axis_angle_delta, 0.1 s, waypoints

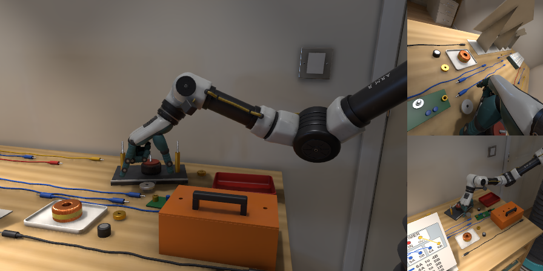R 566 -446 875, 0 0 -100, 97 24 0, 71, tips 15 -12 123, 15 104 124, 6 43 74, -10 40 66, -21 39 60. Base. Camera 454 262 1138, -4 -97 -23, -100 3 3

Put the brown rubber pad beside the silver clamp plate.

position: 0.0 -0.2 1.6; rotation: 0.01 0.01 -1.00 8.2; gripper: 5.0; thumb: 0.1 1.7 0.0; index: 0.0 -1.2 0.1; middle: 0.0 0.0 0.0; ring: 0.0 0.0 0.0; little: 0.0 0.0 0.0
base: 0.0 0.1 0.0
